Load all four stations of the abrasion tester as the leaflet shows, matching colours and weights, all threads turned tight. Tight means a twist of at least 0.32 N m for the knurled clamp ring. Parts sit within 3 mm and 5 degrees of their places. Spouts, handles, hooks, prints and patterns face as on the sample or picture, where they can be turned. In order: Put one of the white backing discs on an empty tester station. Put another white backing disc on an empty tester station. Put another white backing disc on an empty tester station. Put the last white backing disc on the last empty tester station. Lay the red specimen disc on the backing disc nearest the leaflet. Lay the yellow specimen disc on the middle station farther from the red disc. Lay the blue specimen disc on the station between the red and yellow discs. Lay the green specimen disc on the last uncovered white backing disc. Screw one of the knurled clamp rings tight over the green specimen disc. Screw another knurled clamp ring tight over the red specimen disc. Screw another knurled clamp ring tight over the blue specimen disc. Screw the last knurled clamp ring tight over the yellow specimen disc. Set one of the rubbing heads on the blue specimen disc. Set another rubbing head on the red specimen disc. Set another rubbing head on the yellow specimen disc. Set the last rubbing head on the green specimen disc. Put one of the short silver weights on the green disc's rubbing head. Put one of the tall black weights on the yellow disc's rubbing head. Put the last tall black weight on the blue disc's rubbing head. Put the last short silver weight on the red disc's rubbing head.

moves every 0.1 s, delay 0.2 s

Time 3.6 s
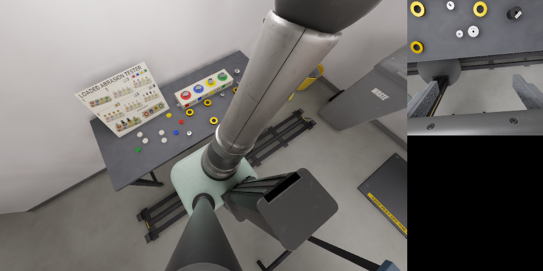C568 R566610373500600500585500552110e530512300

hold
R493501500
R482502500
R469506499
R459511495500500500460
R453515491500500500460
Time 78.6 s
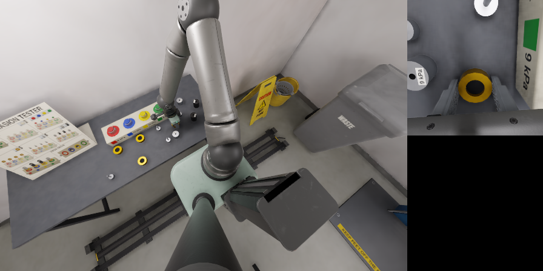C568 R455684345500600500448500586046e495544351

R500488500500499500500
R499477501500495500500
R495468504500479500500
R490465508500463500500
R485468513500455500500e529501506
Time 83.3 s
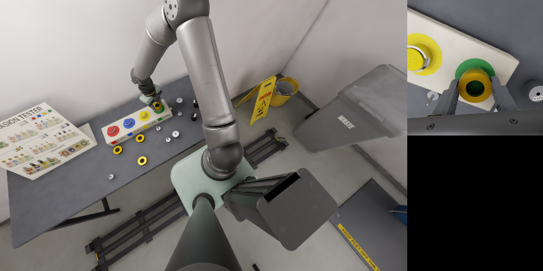C568 R431665365500600500566500575046e486538343

R499503499500554500500e486496488
R499503499500554500500
R499503500500554500500
R499503499500554500500
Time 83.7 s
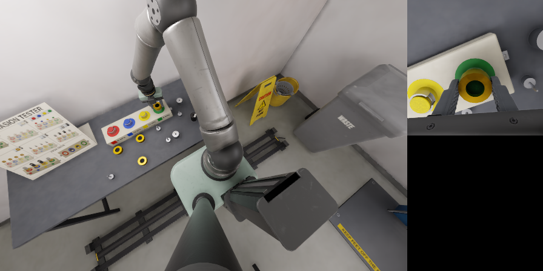C568 R431665365500600500600500504046e480536337

R499502499500554500500
R499502499500554500500
R499502500500553500500
R499502500500554500500e487501489
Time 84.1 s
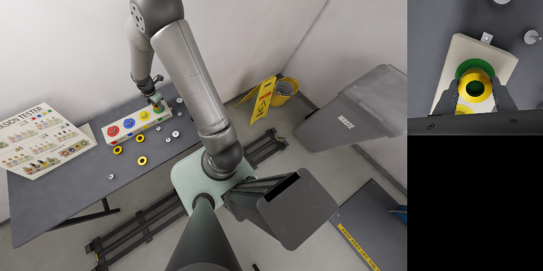C568 R431665365500600500578500437046e475535332

R499502500500554500500
R499502500500554500500
R499502500500554500500
R499502500500552500500
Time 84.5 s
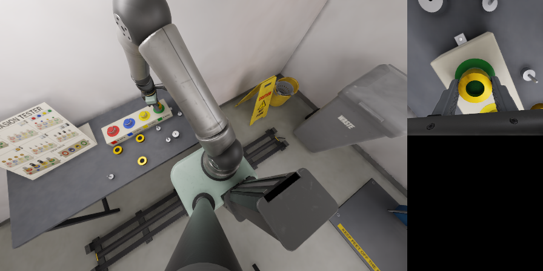C568 R431665365500600500508500400046e469534326

R499502500500544500500e479505481
R499503500500533500514e477506479
R499503500500518500500
R499502500
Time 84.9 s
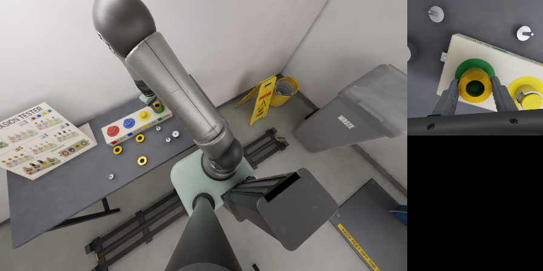C568 R432665365500600500434500425046e460536316

hold
hold
hold
hold
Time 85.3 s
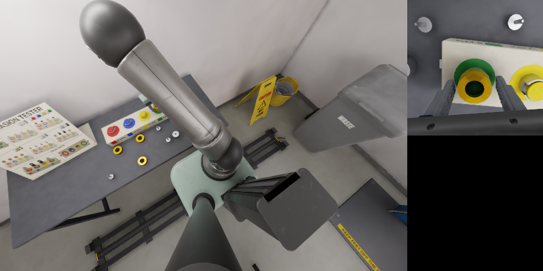C568 R431666365500600500426500432060e459536316

R500500500500488500500e497501497
R500500500500474500500
R500500500500461500500
R501500501500452500500
R500500500500448500500
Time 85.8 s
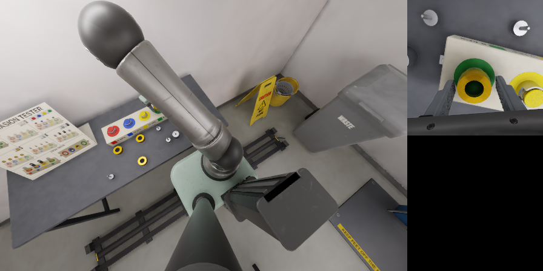C568 R431666365500600500447500415060e460536317

R500500499500447500500
R500500500500447500500
R500500500500447500500
R500500500500447500500
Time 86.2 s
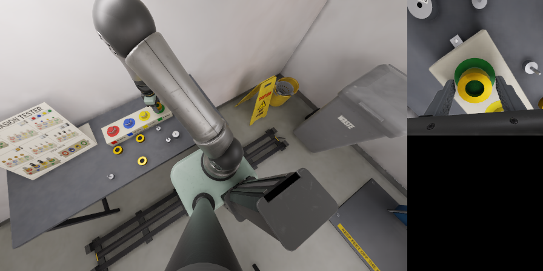C568 R431666365500600500524500403060e465535322

R500500500500448500500
R500500500500448500500
R500500500500447500500
R501501500499447500500
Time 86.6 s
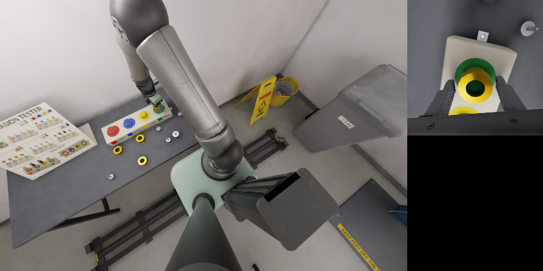C568 R431666365500600500587500451060e471535328

R501501500499447500500e517503517
R500500500500447500500
R500500500500448500500
R500500500500447500500
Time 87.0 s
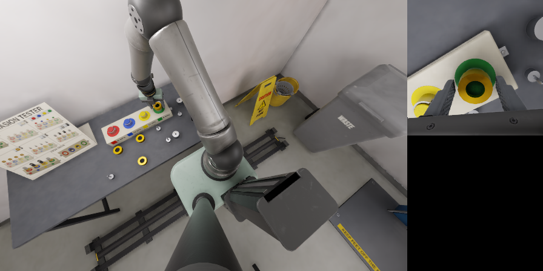C568 R431666365500600500595500530060e478536334

R500500500500447500500
R500500500500448500500e516506516
R500500500500448500500
R500500500500447500500
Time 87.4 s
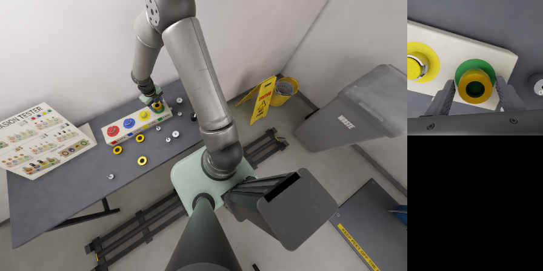C568 R431666365500600500544500590060e484538341

R500500500500447500500
R500501500500448500500
R500501500500448500500
R500500500500447500500e516512516
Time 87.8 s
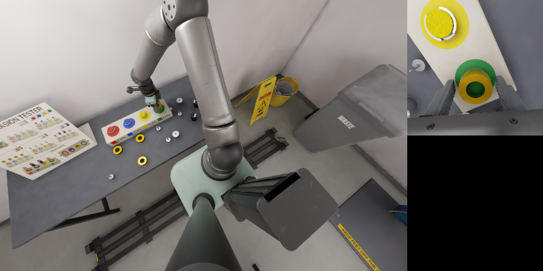C568 R431666365500600500474500597060e489540346

R500500500500447500500
R500500500500447500500
R500500500500447500500
R500500500500447500500
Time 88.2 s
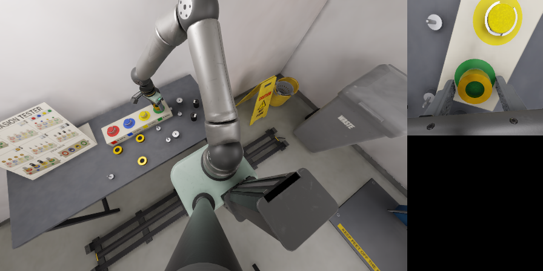C568 R431666365500600500412500548060e496545352

R500500500500449500500e514515513
R500500500500458500500
R501501500500469500500
R500501500500483500500
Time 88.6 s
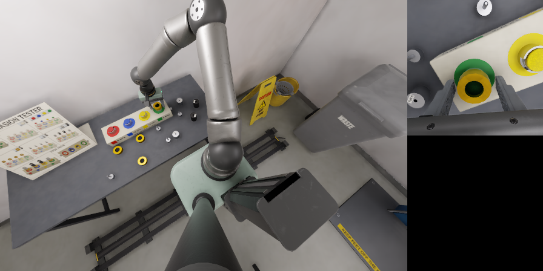C568 R431666365500600500405500470060e502551358

R500500500500494500500
hold
R500500499500501500475
R500500500
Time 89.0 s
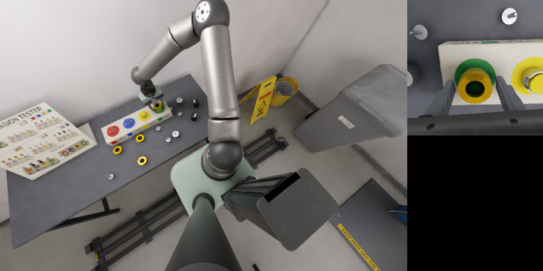C568 R431666365500600500418500443060e504553360

hold
hold
hold
hold
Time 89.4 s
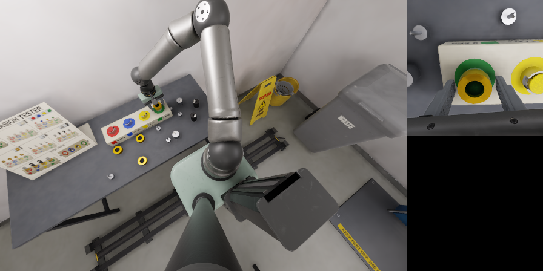C568 R431666365500600500418500443055e504553360

hold
hold
R499500500500512501500
R499500500500526501500
R499500500500539501500
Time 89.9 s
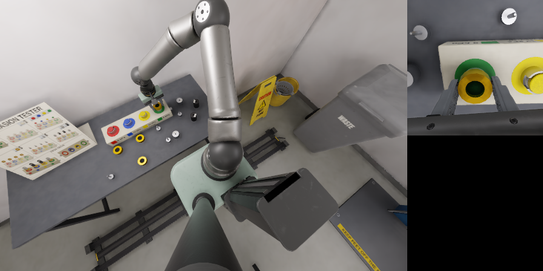C568 R431666365500600500414500450047e503552359

R499500500500548501500e490488490
R499500500500552501500
R499500500500553501500
R499500500500553501500
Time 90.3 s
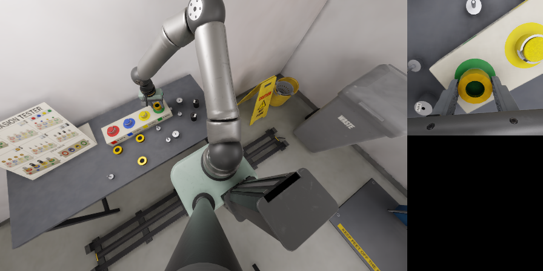C568 R431666365500600500401500516047e498547355

R499500500500553501500
R499500500500553500500e487489487
R499500500500553500500
R499500500501553500500
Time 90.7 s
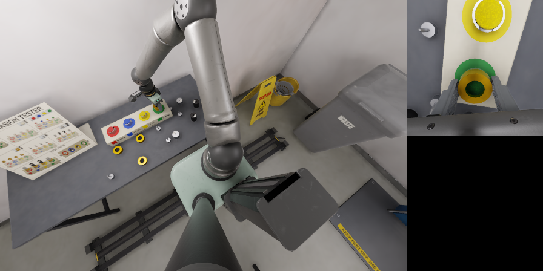C568 R431666365500600500444500583047e492542349

R499500500501553500500
R499500500500553500500
R499500500500553500500
R499500500501553500500e487494486
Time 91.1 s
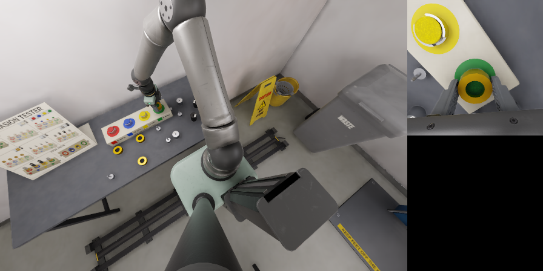C568 R431666365500600500511500599047e487539344

R499500500500553500500
R499500500500553500500
R499500500500553500500
R499499500500553500500
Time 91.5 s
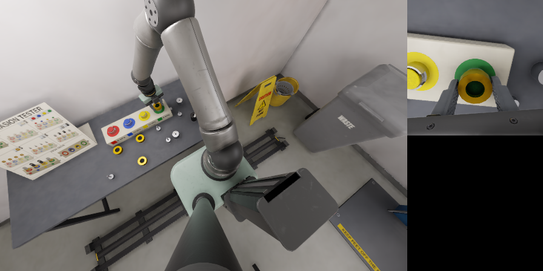C568 R431666365500600500586500552047e480536336

R499499500500553500500
R499499500500553500500
R499499500500553500500
R499499500500553500500
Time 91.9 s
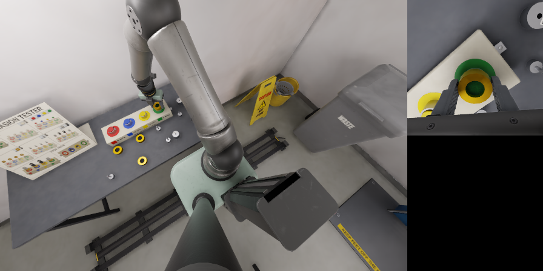C568 R431666365500600500596500473047e473535330

R499499500500553500500
R499499500500553500500e488500488
R499499500500553500500
R499499500500553500500
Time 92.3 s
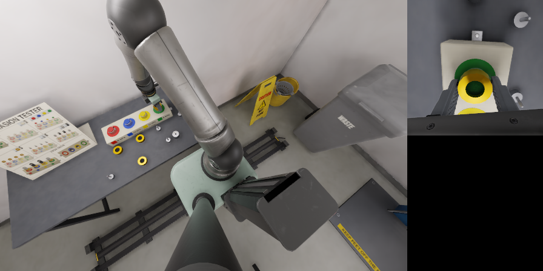C568 R431666365500600500555500417047e468535325

R499499500500553500500
R499499500500553500500
R499499500500551500500
R499499500500543500500
